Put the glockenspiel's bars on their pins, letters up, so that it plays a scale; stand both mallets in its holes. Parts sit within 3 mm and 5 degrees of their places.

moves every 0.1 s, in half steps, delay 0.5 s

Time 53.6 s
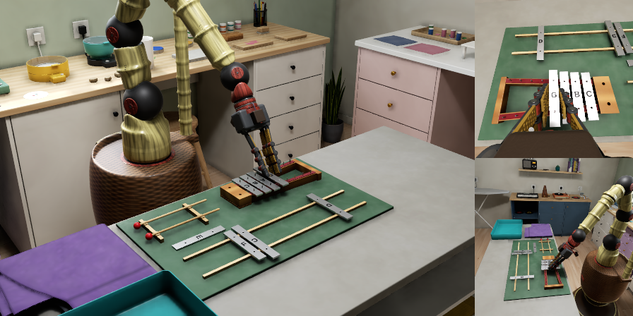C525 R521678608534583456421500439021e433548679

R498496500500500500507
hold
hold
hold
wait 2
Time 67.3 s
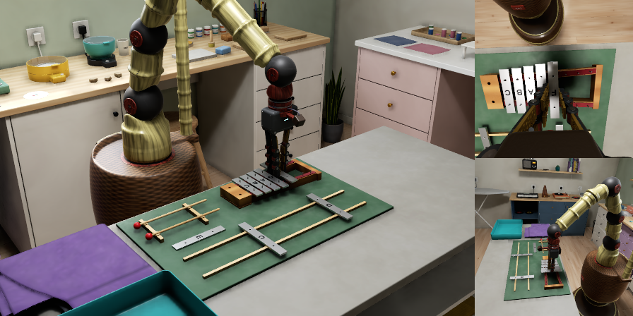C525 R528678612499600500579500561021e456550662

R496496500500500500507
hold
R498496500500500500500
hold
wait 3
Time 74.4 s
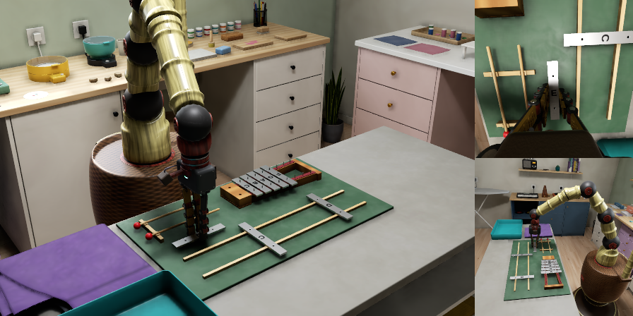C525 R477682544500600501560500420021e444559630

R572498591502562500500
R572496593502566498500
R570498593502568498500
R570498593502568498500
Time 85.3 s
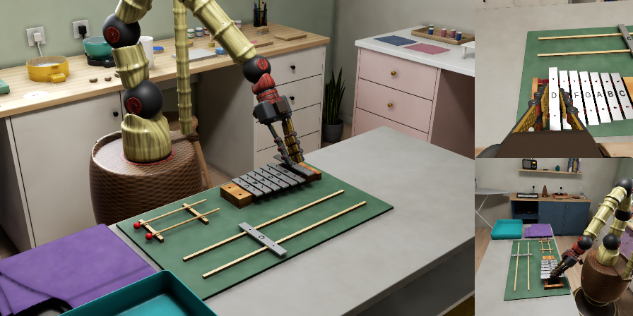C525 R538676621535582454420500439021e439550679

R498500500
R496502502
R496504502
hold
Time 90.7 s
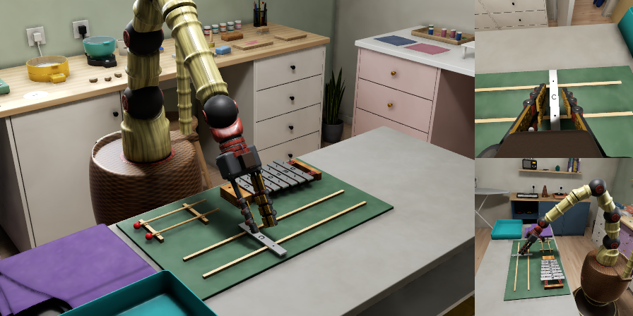C525 R513678540533583456420500440034e448555642

R498500502
hold
hold
R498498502500500500479
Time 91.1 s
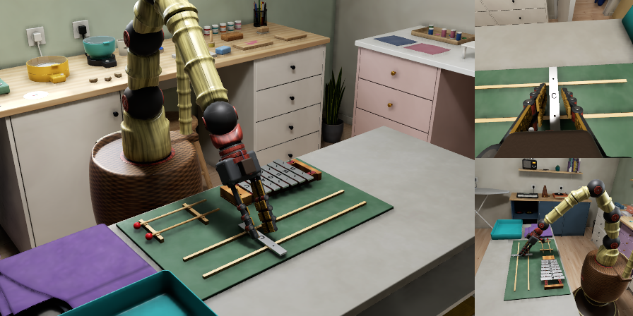C525 R513683540534583456420500440034e450557639

hold
hold
hold
hold
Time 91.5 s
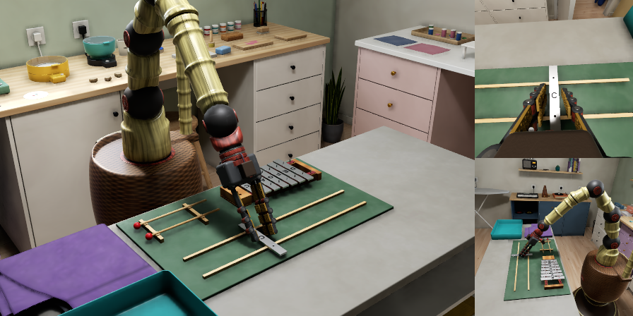C525 R513684540534583456420500439034e450557639

hold
hold
hold
hold
hold
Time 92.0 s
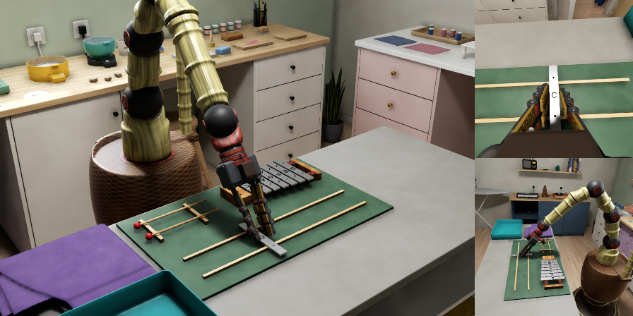C525 R513684540534583456420500440022e450557639

hold
hold
R498482502
R501466508
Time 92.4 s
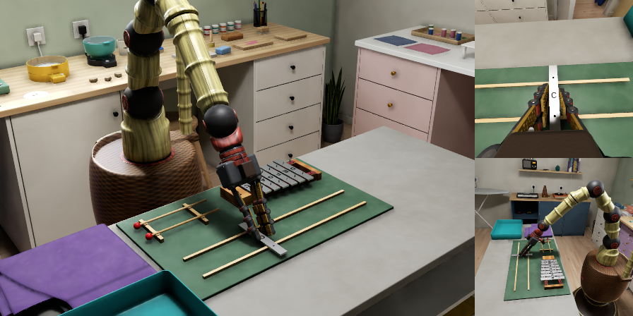C525 R513684540534583456420500439021e450557639

R510446531502498500500
R518440555506498500500
R526452582508496501500
R533470597510496501500
R537490605512496503500
R539494607512496505500
R539498607510498505500
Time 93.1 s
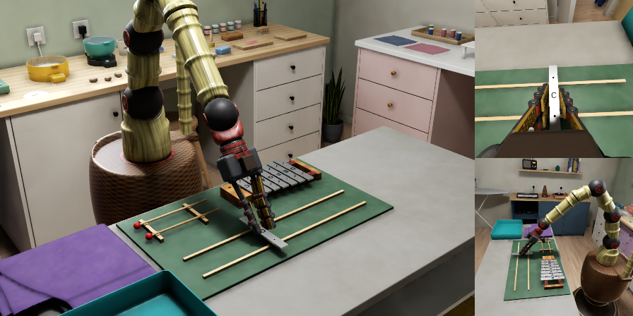C525 R515677544534584457421501439021e448553645

R537498607506500504500
R537498607504500504500
R537498607500500504500
R535498607498502502500
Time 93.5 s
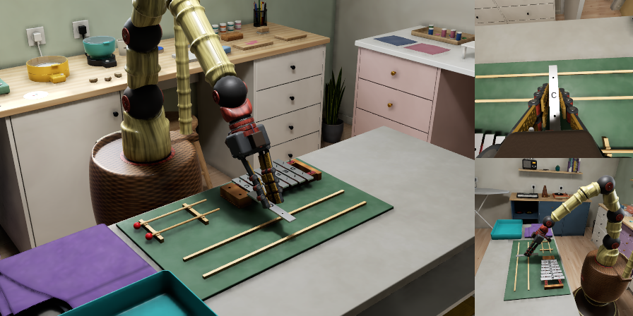C525 R520672560534586462422503438021e446549654

R537496607496502500500
R535498607494502498500
R537498605492502495500
R535500601492502493500
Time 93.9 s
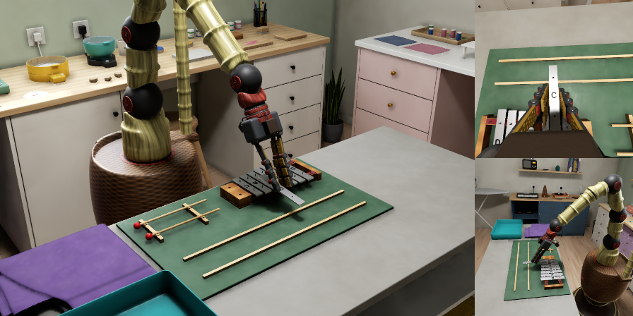C525 R529672584530589465422502438021e446547665

R533502595495500492500
R527506578497500492500e505506516
R518510559e511504511
R508512535500500498500e514502503
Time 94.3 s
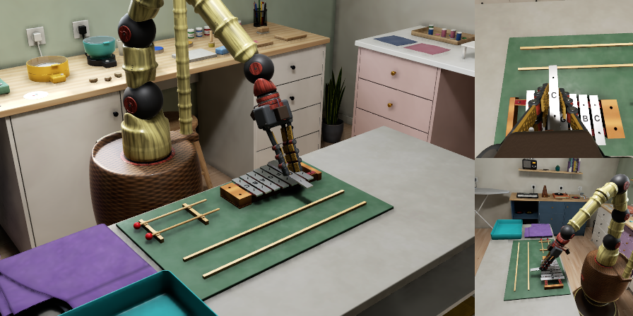C525 R535672602529588462421499439021e445546672

R503508514
hold
R498498500
hold
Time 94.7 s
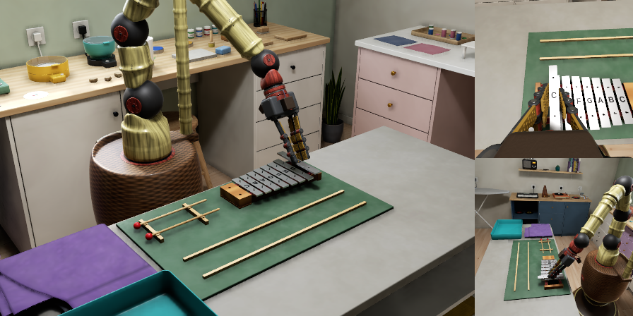C525 R543673622533584456420499440021e444548678

hold
hold
hold
R496500504
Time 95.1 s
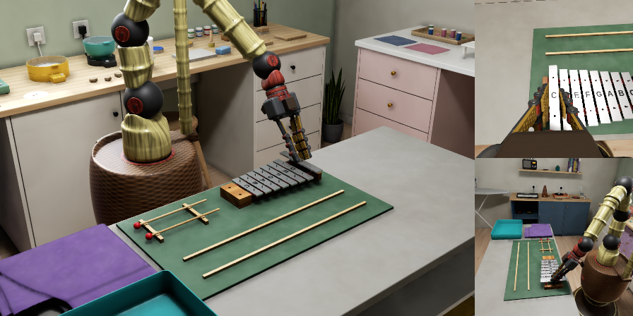C525 R544675625533584456420500439021e445548678

R494502506
R494502504
R498500498
R500500496
R500500496
R498500500
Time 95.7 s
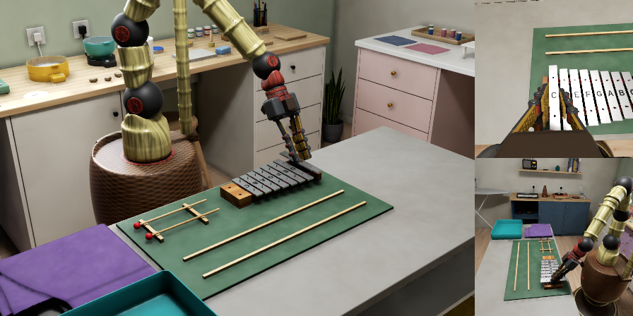C525 R543676626533584456420500439021e445548678

R496502502
R496504502
R498504500
R498502500
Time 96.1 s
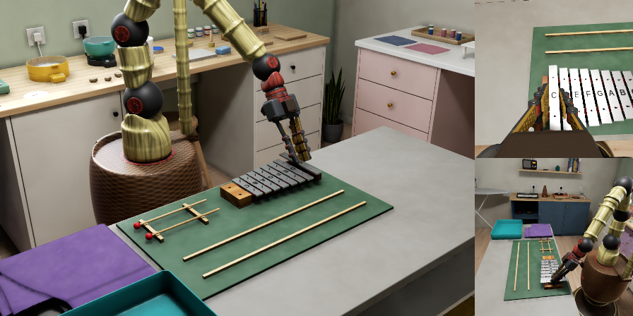C525 R544676625533584456420500439021e446548678

hold
hold
hold
hold
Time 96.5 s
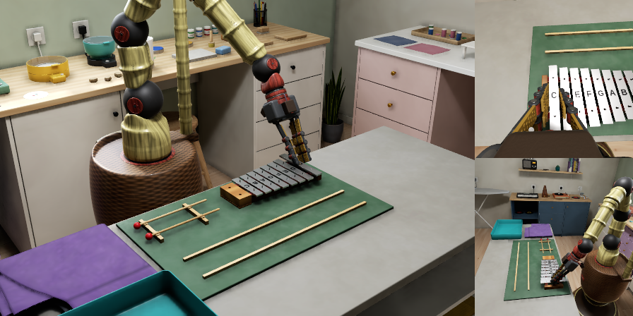C525 R544678625533584456420500439021e446549678

hold
R496496500
hold
hold
hold
R498498500500500498510
R498496500500500498507
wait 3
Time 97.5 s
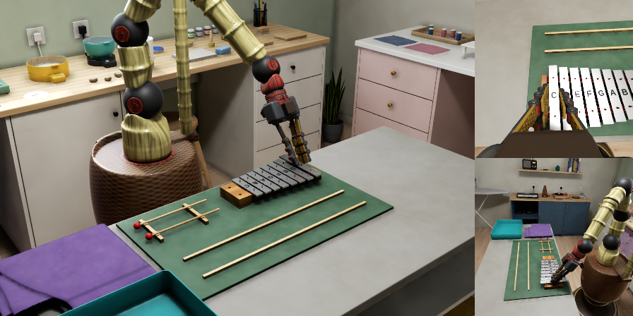C525 R543678625533584456420500439021e447549678

hold
hold
hold
hold
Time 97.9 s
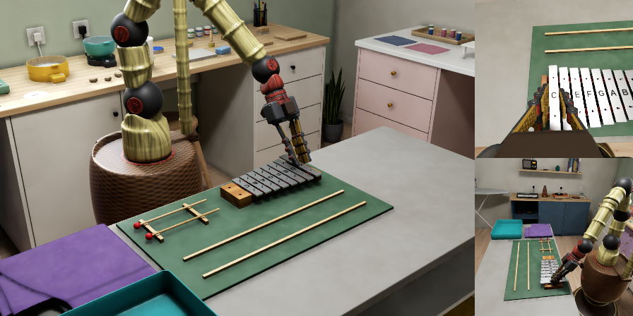C525 R544678625534584456420500439023e446549678

hold
R494484500500500500494
R488466495
R473442480506506496500
R458426465515512491500
R445416452521518487500
R440414448527522486500
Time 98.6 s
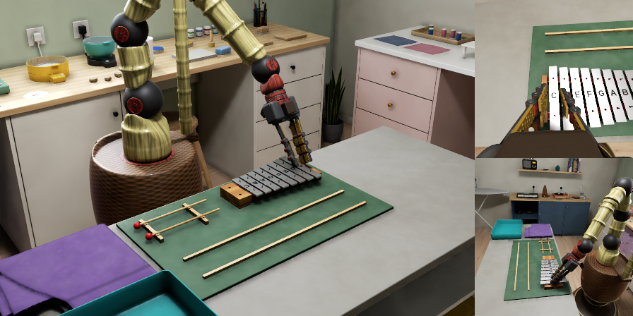C525 R543677625533584456420500439028e446549678

R438416446531526486500
R436418443535530484500
R430428439539534485500
R425442433541536485500
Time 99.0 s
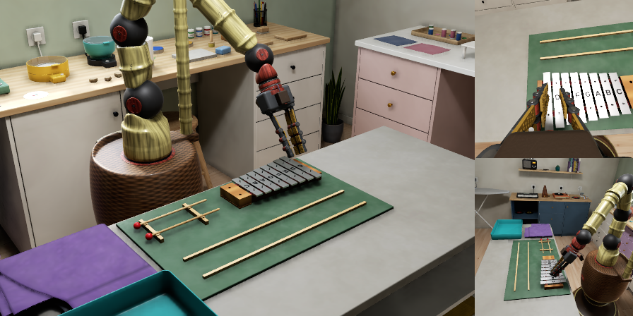C525 R537664619535585461417509445022e434544680

R419466428545536485500
R415488424547538487500
R413514424549540489500
R413534426549540493500
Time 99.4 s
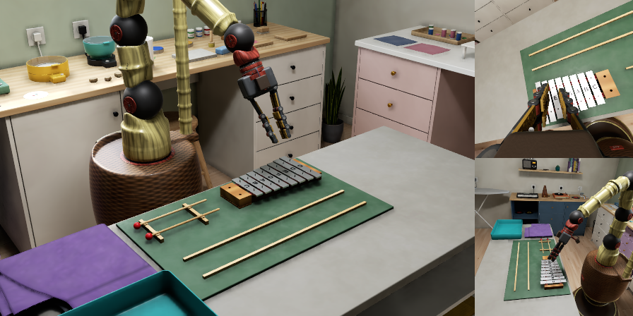C525 R524649608539589475410530467022e424541684

R415546430548540495500
R417548430548540497500
R417548430550540499500
R417548430548538499500
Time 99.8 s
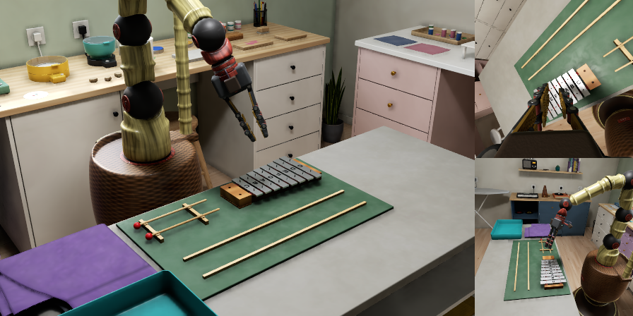C525 R508645593544590493410544502022e427541679

R419550432546534501500
R418550434544532505500
R420548434542530507500
R422546434538528507500
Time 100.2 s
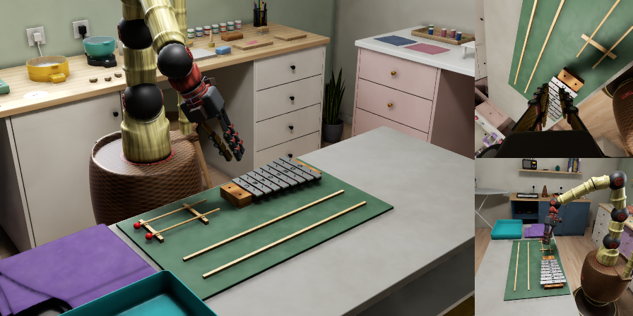C525 R494653581547588509416541536022e431543665

R426546439534522506500
R430546443528518506500
R445542456520514505500
R462536469512510503500
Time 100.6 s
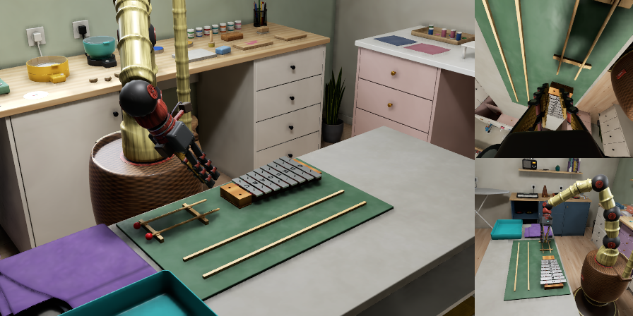C525 R476664565550582528429520568022e430553635

R483522487506504502500
R494512496
R500502502
hold
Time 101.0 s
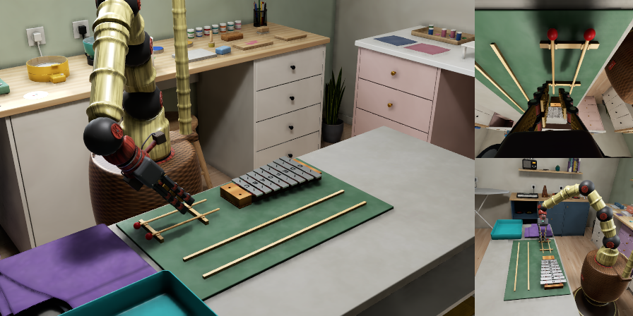C525 R462674553552577538439502579022e424565617

hold
hold
hold
hold
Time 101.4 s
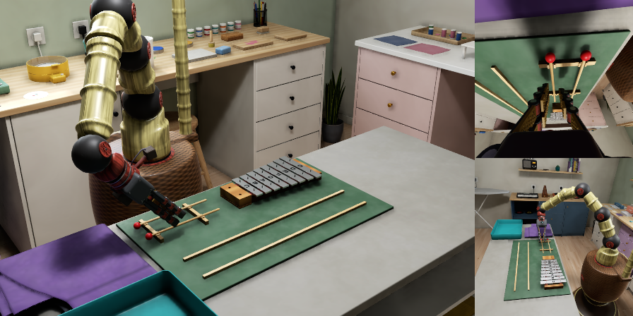C525 R460678551552576539440499580022e423568613

R504496504
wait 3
R506506504
R510516507500498500500
R511524509
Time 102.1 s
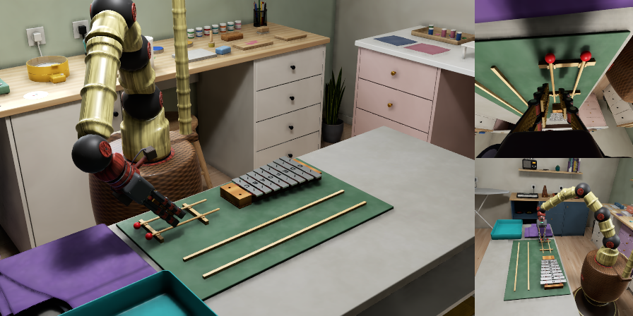C525 R460678551552576539440499580022e423568613

R508524507500498500500
R504516504
R502508502
hold
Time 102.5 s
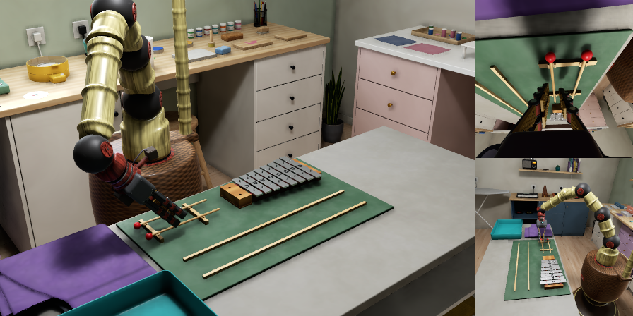C525 R461680552551576539440499580022e424568612

hold
R500496504500500500478
hold
hold
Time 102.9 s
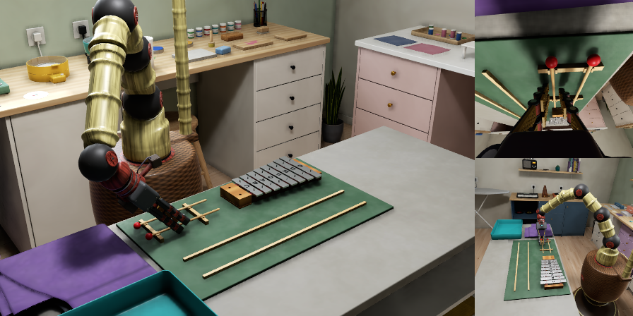C525 R462684552551576540439499580022e424570611

hold
hold
hold
hold
hold
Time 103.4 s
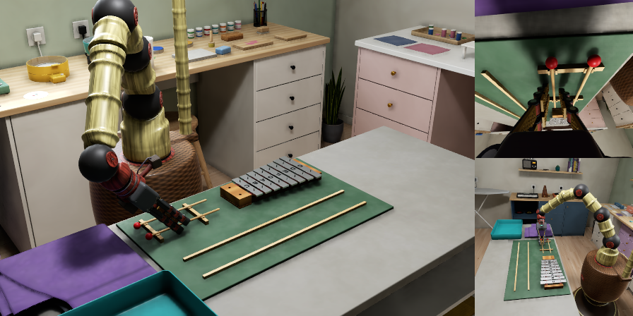C525 R462684552551576540439499580022e424570611

hold
hold
hold
hold
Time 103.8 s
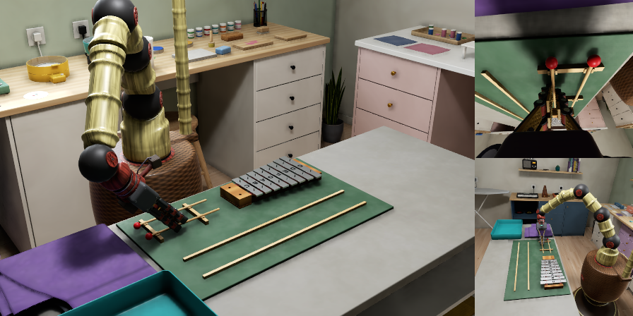C525 R462684552551576540439499580006e424570611

hold
hold
R502484502
R506466506496498500500
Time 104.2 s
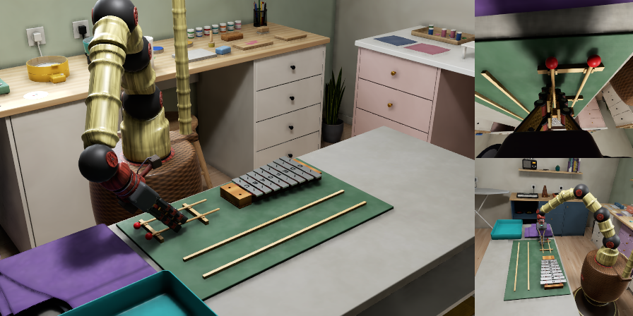C525 R462684552551576540439499580005e424570611

R519438517477494506500
R534422532459490513500
R543414543444486520500
R545424545440482524500
R543434541440480528500
R543442539442480528500
R543448541444482530500
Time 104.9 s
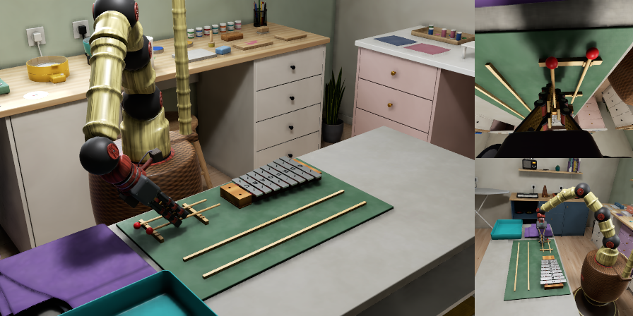C525 R464677554549581534438505578005e427560623

R543452543444482532500
R543456543445480534500
R545460543449480537500
R547466543453482537500
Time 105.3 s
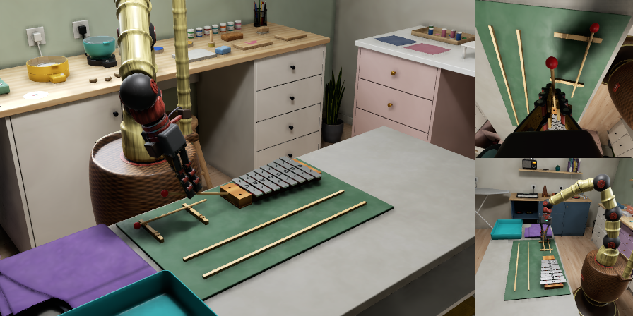C525 R473663562531595502426523564005e431546654

R547472543455484537500
R551478546455484537500
R557482550455486539500
R557486550462488533500
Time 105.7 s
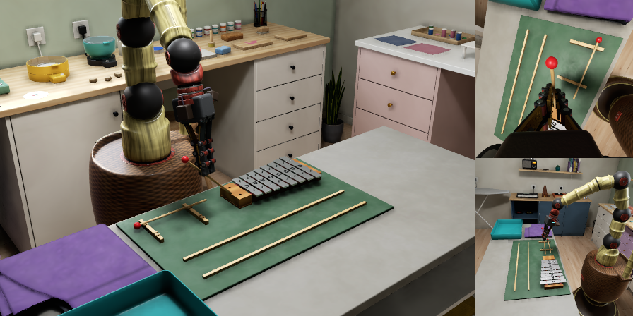C525 R482654571511594467413525543005e428542677

R551492542470492526500
R534498528483496517500e543502485
R515502515e529500488
Re513498493
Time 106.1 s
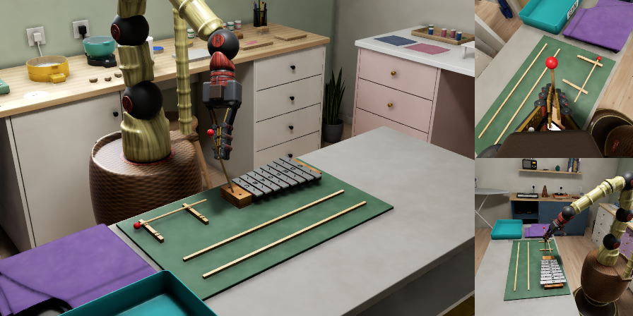C525 R492649580493579440404512526005e429543681

R496498500
hold
hold
hold
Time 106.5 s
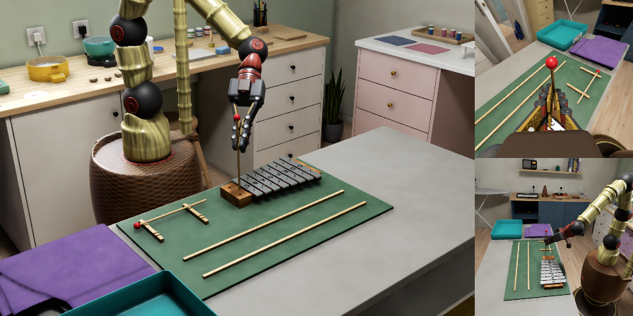C525 R502648587484565425402499520005e436544678

hold
hold
R494498500
hold
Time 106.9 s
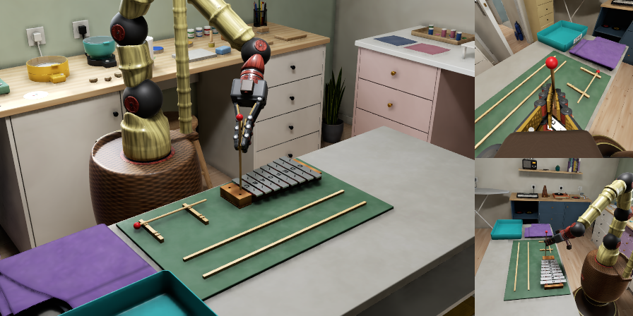C525 R502648588484565426402499520005e436544678

R494498500
R496496500
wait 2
R498500502
R498504502
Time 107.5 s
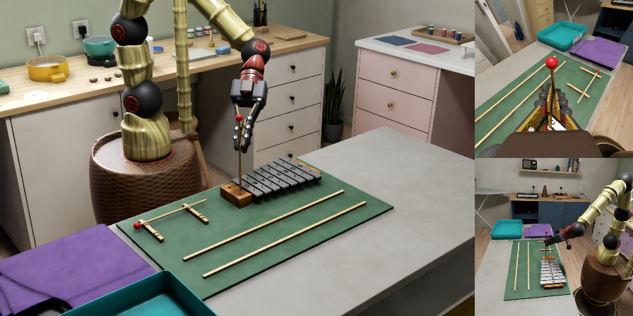C525 R502648588484565426402499520005e436544678

R500508504
R500508504
R498508502
R496506498
R494504496
hold
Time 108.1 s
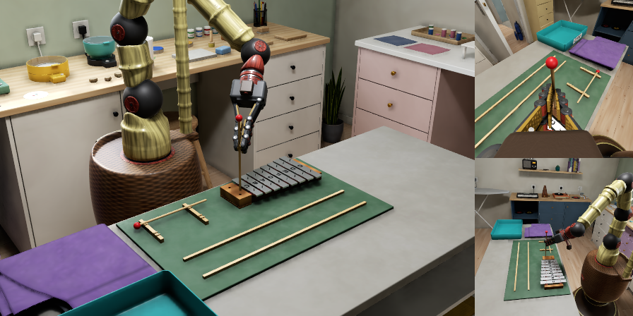C525 R502649588484565426402499520005e436544678

R496500498
R498502500
R498504502
R498506502
